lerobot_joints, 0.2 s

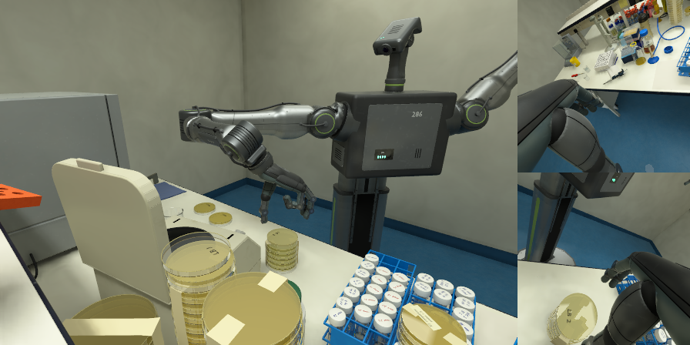R joints 1 91 122 126 -77 -72, 364 -437 1065, 0 1 -100, -18 98 1, 99, tips 18 -3 148, 28 114 149, 7 114 149, -12 48 78, -25 46 71. L joints 20 135 125 116 -52 39, 449 407 1340, 0 0 -100, -100 0 0, 114, tips 18 13 147, 25 -124 148, 5 -124 149, -15 -125 145, -33 -123 122. Torso joints 754. Camera 1041 -558 1421, -94 7 -32, 8 100 -1
{"right_j1.pos": 1.3, "right_j2.pos": 90.6, "right_j3.pos": 121.8, "right_j4.pos": 126.5, "right_j5.pos": -77.3, "right_j6.pos": -72.4, "right_grip.pos": 86, "right_thumb_x.pos": 18.0, "right_thumb_y.pos": -2.7, "right_thumb_z.pos": 147.7, "right_index_x.pos": 28.1, "right_index_y.pos": 113.7, "right_index_z.pos": 149.1, "right_middle_x.pos": 7.2, "right_middle_y.pos": 113.8, "right_middle_z.pos": 149.0, "right_ring_x.pos": -11.9, "right_ring_y.pos": 48.4, "right_ring_z.pos": 78.0, "right_little_x.pos": -25.3, "right_little_y.pos": 46.4, "right_little_z.pos": 70.8, "left_j1.pos": 20.4, "left_j2.pos": 134.5, "left_j3.pos": 125.2, "left_j4.pos": 115.8, "left_j5.pos": -52.5, "left_j6.pos": 39.1, "left_grip.pos": 100, "left_thumb_x.pos": 17.9, "left_thumb_y.pos": 12.6, "left_thumb_z.pos": 147.0, "left_index_x.pos": 25.1, "left_index_y.pos": -124.1, "left_index_z.pos": 148.4, "left_middle_x.pos": 4.8, "left_middle_y.pos": -124.5, "left_middle_z.pos": 149.1, "left_ring_x.pos": -14.9, "left_ring_y.pos": -125.3, "left_ring_z.pos": 144.6, "left_little_x.pos": -33.4, "left_little_y.pos": -122.9, "left_little_z.pos": 122.4, "t1.pos": 754.1}

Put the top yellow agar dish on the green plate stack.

{"right_j1.pos": 8.2, "right_j2.pos": 89.9, "right_j3.pos": 120.7, "right_j4.pos": 128.9, "right_j5.pos": -82.4, "right_j6.pos": -68.9, "right_grip.pos": 86, "right_thumb_x.pos": 18.1, "right_thumb_y.pos": -3.1, "right_thumb_z.pos": 147.7, "right_index_x.pos": 28.0, "right_index_y.pos": 113.7, "right_index_z.pos": 149.0, "right_middle_x.pos": 7.2, "right_middle_y.pos": 113.7, "right_middle_z.pos": 149.0, "right_ring_x.pos": -12.0, "right_ring_y.pos": 48.2, "right_ring_z.pos": 78.4, "right_little_x.pos": -25.0, "right_little_y.pos": 46.6, "right_little_z.pos": 70.6, "left_j1.pos": 20.4, "left_j2.pos": 134.5, "left_j3.pos": 125.2, "left_j4.pos": 115.9, "left_j5.pos": -52.5, "left_j6.pos": 39.1, "left_grip.pos": 100, "left_thumb_x.pos": 17.9, "left_thumb_y.pos": 12.6, "left_thumb_z.pos": 147.0, "left_index_x.pos": 25.1, "left_index_y.pos": -124.1, "left_index_z.pos": 148.4, "left_middle_x.pos": 4.8, "left_middle_y.pos": -124.5, "left_middle_z.pos": 149.1, "left_ring_x.pos": -14.9, "left_ring_y.pos": -125.3, "left_ring_z.pos": 144.6, "left_little_x.pos": -33.4, "left_little_y.pos": -122.9, "left_little_z.pos": 122.4, "t1.pos": 754.1}
